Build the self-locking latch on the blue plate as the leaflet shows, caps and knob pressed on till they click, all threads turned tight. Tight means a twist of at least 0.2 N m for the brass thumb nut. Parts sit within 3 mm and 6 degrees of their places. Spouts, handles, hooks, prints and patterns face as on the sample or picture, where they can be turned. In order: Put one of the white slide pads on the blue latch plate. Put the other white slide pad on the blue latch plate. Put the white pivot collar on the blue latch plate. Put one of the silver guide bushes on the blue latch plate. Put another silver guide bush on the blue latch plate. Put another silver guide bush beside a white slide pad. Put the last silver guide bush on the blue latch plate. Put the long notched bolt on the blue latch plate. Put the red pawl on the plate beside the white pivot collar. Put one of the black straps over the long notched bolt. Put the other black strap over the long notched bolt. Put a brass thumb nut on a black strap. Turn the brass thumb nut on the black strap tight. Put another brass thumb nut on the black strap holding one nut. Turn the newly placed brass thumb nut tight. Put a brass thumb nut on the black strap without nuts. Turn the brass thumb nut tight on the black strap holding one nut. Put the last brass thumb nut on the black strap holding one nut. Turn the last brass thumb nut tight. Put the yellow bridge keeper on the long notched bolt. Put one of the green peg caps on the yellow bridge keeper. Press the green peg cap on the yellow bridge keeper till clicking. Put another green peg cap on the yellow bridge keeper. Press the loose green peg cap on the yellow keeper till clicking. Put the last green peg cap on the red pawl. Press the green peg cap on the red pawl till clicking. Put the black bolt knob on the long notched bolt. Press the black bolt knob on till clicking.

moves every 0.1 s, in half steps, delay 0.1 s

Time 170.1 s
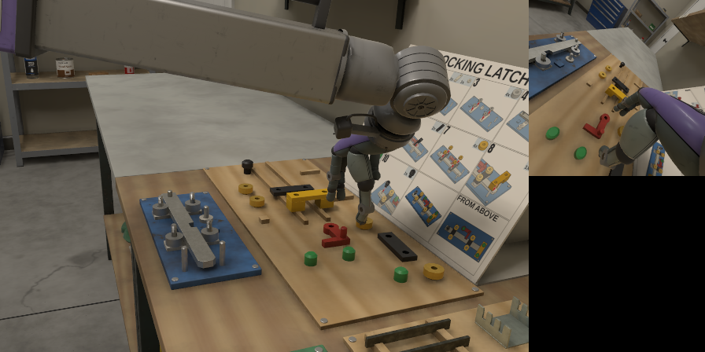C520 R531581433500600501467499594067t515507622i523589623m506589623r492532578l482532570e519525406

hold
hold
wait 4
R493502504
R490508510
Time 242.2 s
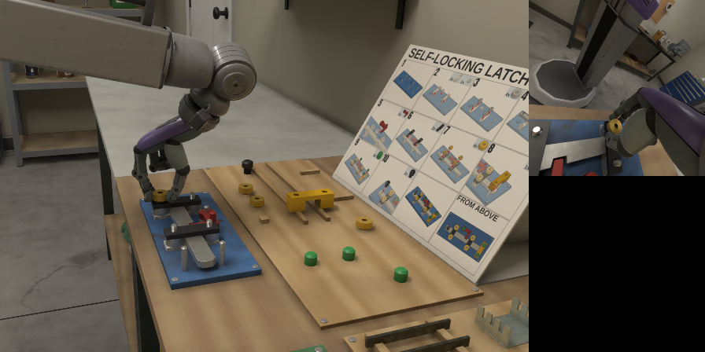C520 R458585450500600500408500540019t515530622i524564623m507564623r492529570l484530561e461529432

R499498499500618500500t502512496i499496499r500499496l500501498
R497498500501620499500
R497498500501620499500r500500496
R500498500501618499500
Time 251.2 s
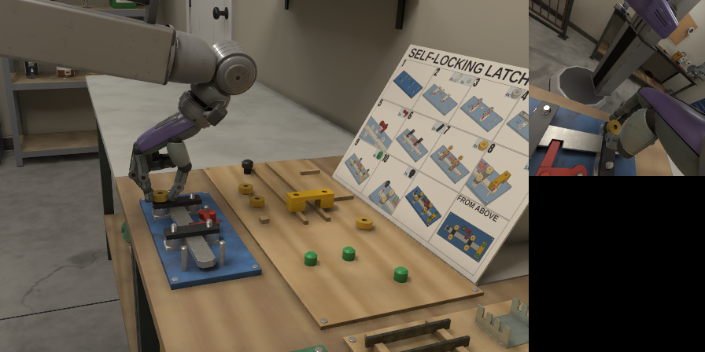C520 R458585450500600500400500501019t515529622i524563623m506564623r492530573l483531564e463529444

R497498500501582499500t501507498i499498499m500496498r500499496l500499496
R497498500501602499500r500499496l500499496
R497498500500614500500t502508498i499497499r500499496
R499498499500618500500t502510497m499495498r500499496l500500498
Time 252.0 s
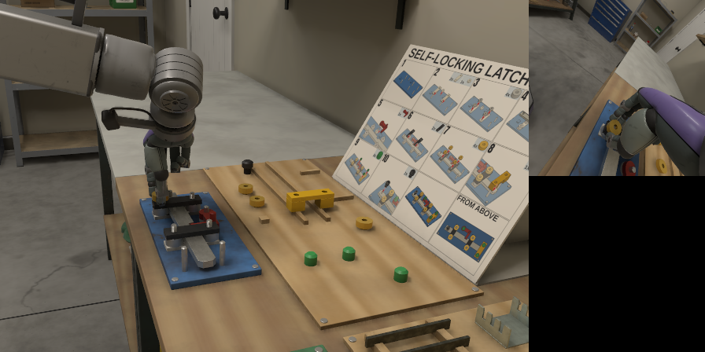C520 R458585450499600499480500598019t515529622i523563622m506564622r492529566l483531557e447528419

R499498499500620497500
R499498499500618497500
R499498499500614497500
R497498497498604496500
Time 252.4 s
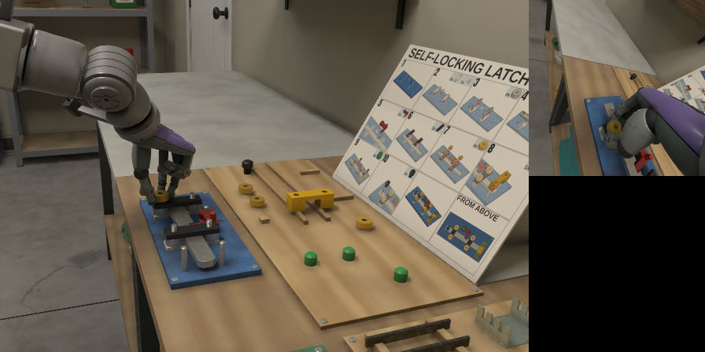C520 R458585450498600500563501577019t515530621i523563623m506564623r492528564l483531556e421527419

R499498499497598497500
R499498499499594499500
R499498499499594499500
R499498499497598497500
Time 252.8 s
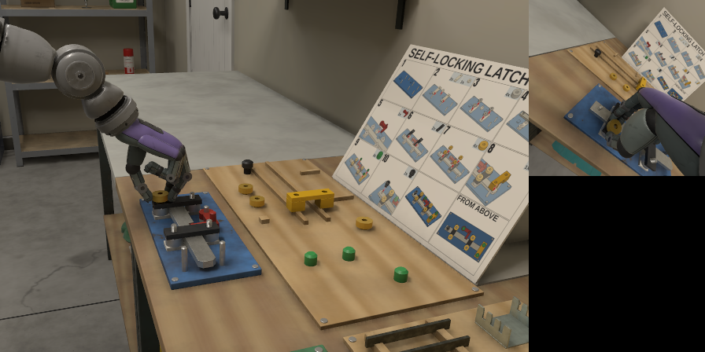C520 R458585451498600501595501531019t515530621i523564623m506565623r492528564l483531556e413527426

R499498499496608499500
R500496497496614499500m500492497
R500496497496620499500
R500496497496618499500
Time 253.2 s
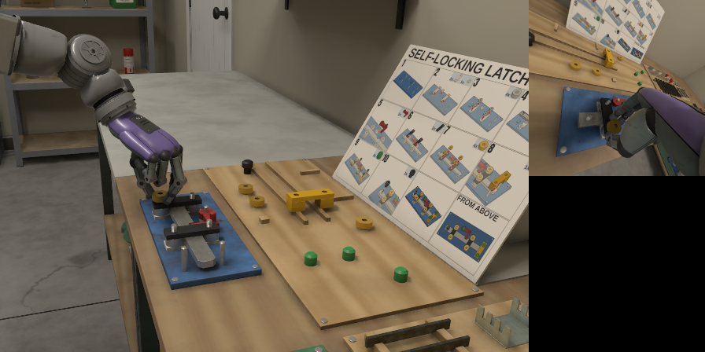C520 R458585451499600501592501461019t516530621i524564623m506565623r492528564l483531556e411527441

R500498497497620500500
R499498499499618501500
R499496499499620501500
R499496499499618501500
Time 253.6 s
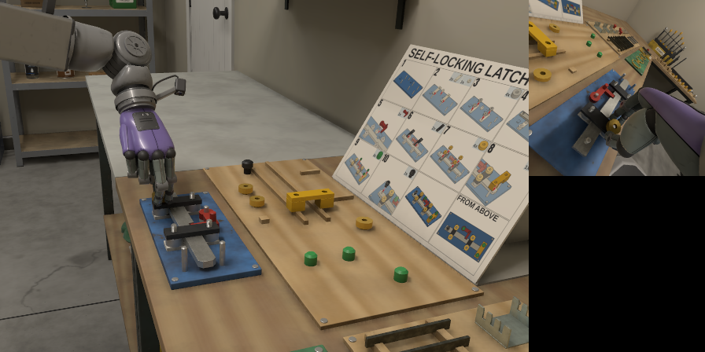C520 R458585450500600501526501403019t516530622i524564623m506564623r492528564l483531556e427528461

R497496497499616501500
R497496497499610501500t499509497
R497496497499600501500t499507498m500494498
R499498499499580501500t500504499i500498500m500497499r500500499
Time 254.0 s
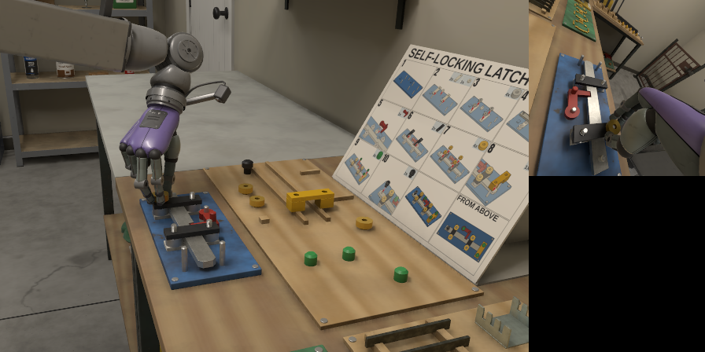C520 R458585450501600500462500408019t516529622i524563623m506564622r492528564l483531556e442528464

R499498499501556501500t501501500i500501500m500501500r500500501
R499498499501530501500t502500500r499500500
R500498497500512500500i500501500m500501500r500500499
Rt502500500i500501500m500501500r500500499
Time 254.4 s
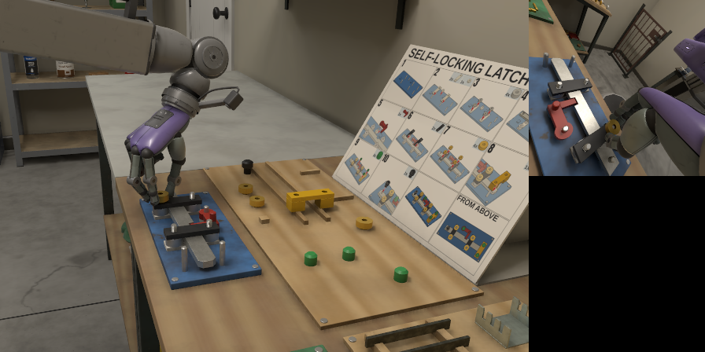C520 R458585450500600500433500426022t515528622i524565623m506565623r492528565l483531557e453529461

R499498499500500500500t501499500i500501500m500502500
Rt501497500i500503500m500503500
Rt501497499
Rm500502500r500500501
R499498499500490500500t499500500i500501500r499501505l499501504
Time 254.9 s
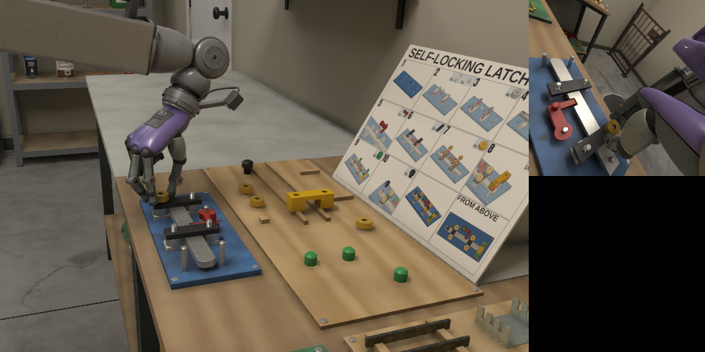C520 R458585450500600500433500426028t517525622i524568623m506568623r492528565l483531557e453529461

R500498500500476500500i500501500m500501500r499501506l499500506
R500498500500450500500m500501500l500500510
R501500499501428499500i500501500r500502508l500500506
R499500499501406499500l501500506
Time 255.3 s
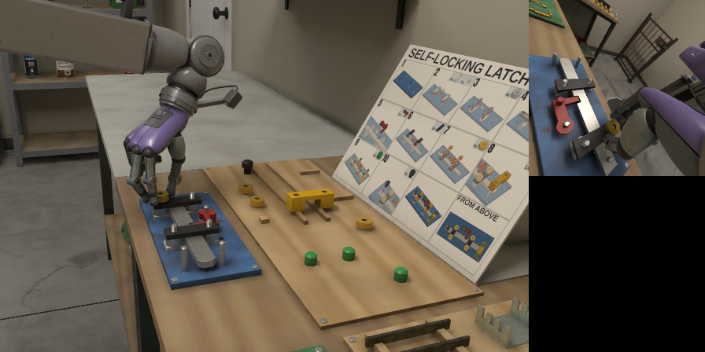C520 R459585450500600500451500413028t516525622i524569623m506569623r492529571l482531564e446529463

R499498501500392500500r500501503l500500504
R499498501499382499500r500501503l500501505
R499498501499380499500l500501502
R497496500501380499500l500501502
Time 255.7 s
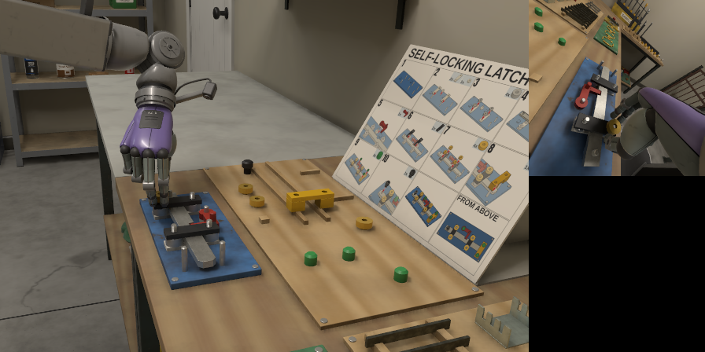C520 R459585451499600500510500401029t516526622i524569623m506570623r492531577l482531568e432528463

R497496500501382499500l500501501
R497498500501380499500
R497498500501380499500
R496498499501380499500
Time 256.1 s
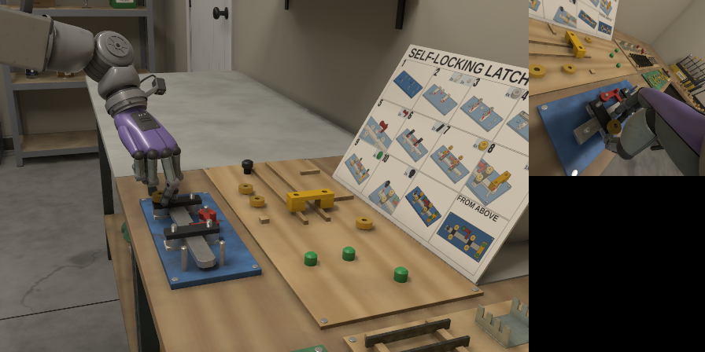C520 R458585451499600500578501437029t515526622i524569623m506570623r492532578l482532570e415527451

R496498499503382497500
R497498497504390498500
R498496496504398498500
R498496496501404499500
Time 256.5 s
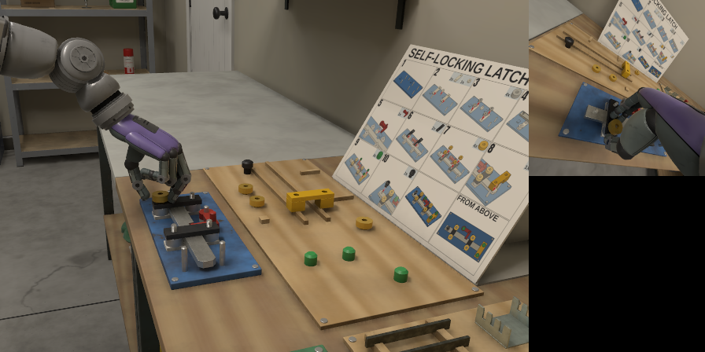C520 R458585451499600499598501519029t515526622i524569623m506570623r492532578l482532570e411527430

R498496496501404499500
R500496497503404500500
R501496496504396501500
R500496497504388501500
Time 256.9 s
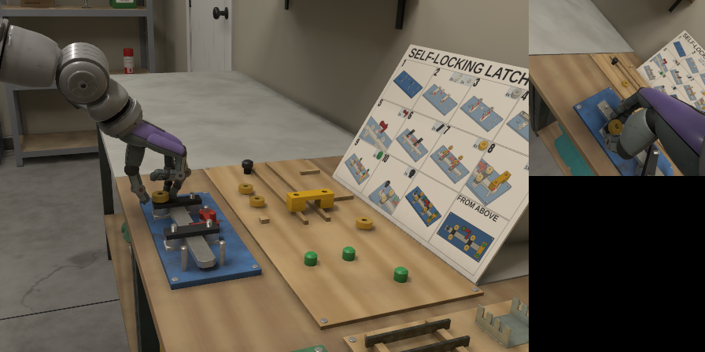C520 R457585451499600498574502568029t515526622i524569623m506570623r492532578l482532570e417527421

R501496499504394501500
R501498499503408500500t500502500i500498500m500499500
R500498497503432500500t500505500i500495500m500495500
R500496497501456501500m500495500
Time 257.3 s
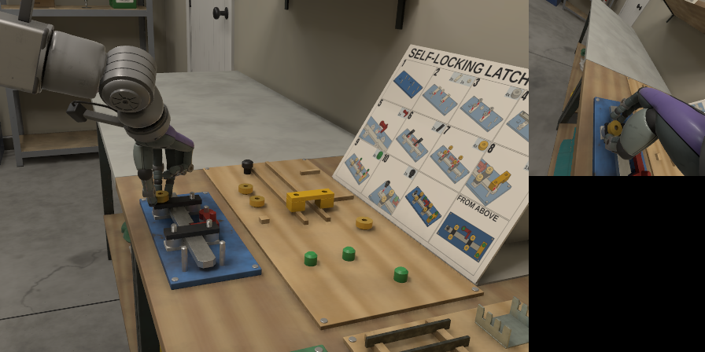C520 R458585450501600499508501600027t516526622i524569623m506569623r492532578l482532570e436528416

R500496497501478501500t499504500i500495500m500495500
Rt499499500i500495499m500501500
Rt500511497i499495499m500494498r500499498l501500499
Rt502521491i498491497m499489495r500499496l501499496
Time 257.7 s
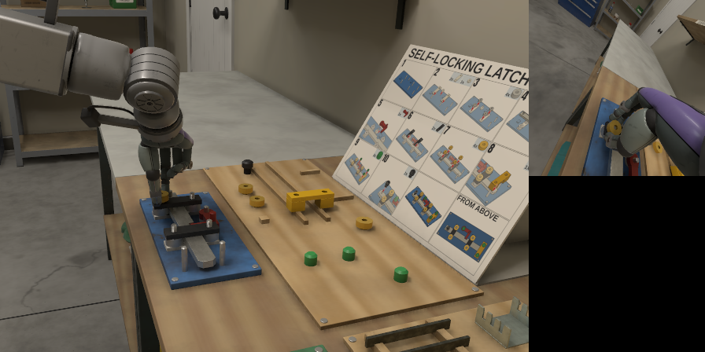C520 R458585450500600500493500600021t515529622i524563623m506567623r492532578l482532570e439528416

Rt502522491m499488495l502499496
R499498499500504500500t502519493r500499496l502499496
R500498500500508500500t502521492i499491498m500488495r500499496l501499496
R499496501500516500500t503523491i498489498m500486495r500499496l501499496
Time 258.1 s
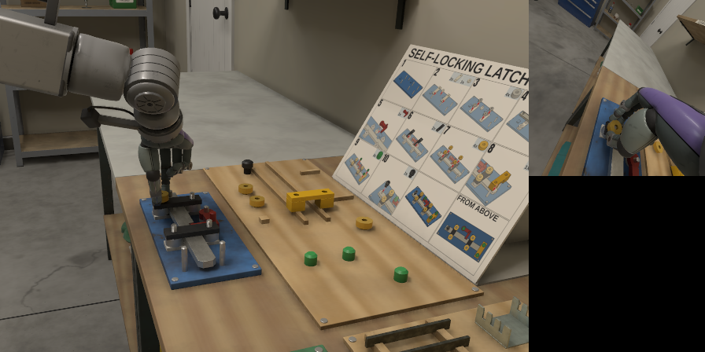C520 R458585450500600500494500600017t515531621i523561622m505566623r492531575l483531566e439528416

R500496500500526500500t504526489i498488497m500485494r500499496l501499496
R500498500500534500500t504528487i498488496r500499496l501500496
R500498500500540500500m500485493r500499496
R500498500500542500500r500499496l500500498
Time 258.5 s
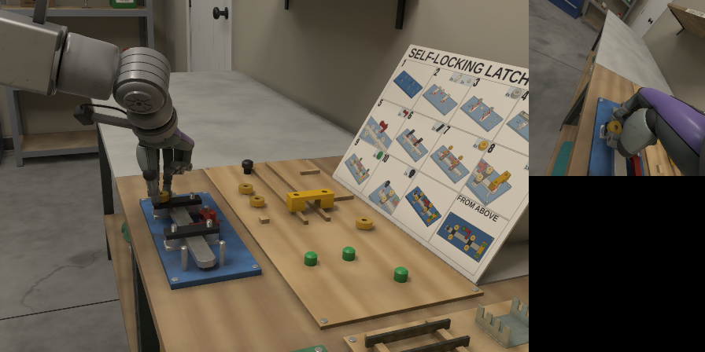C520 R458585450500600500512500599017t515531621i524560622m506565623r492529570l484530560e434528416

R499498501500542500500m499484493r500499496l500500498
R499498501501542499500
R500498500501544499500t506528487r500500496l500501498
R500498500500544500500
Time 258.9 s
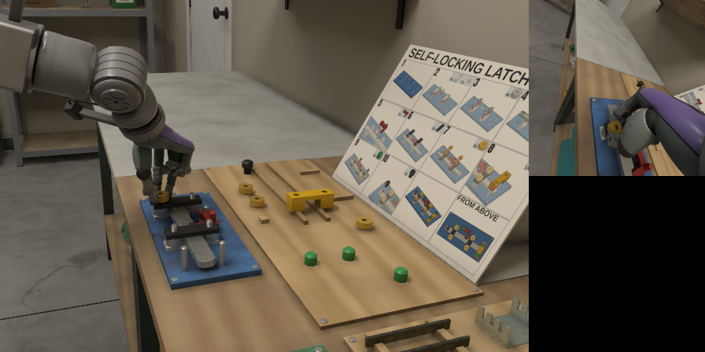C520 R458585450499600500536500593017t513531621i524560622m506565623r492528567l483530558e428527416

R500498500499542499500
R500498500499542499500t509528487r499501498
R500496500499542499500
R501496499500544500500
